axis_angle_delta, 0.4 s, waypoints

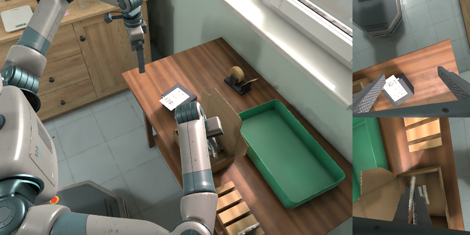R 667 -90 157, 39 6 -92, -91 20 -37, 9. L 504 330 256, 0 0 -100, 0 100 0, 128. Camera 384 -560 1035, 18 57 -80, 95 -30 0

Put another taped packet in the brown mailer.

right position: -0.3 7.4 -1.9; rotation: -0.34 -0.37 0.87 22.1; gripper: 0.0
left position: 0.0 0.0 0.0; rotation: -0.04 -1.00 -0.07 0.1
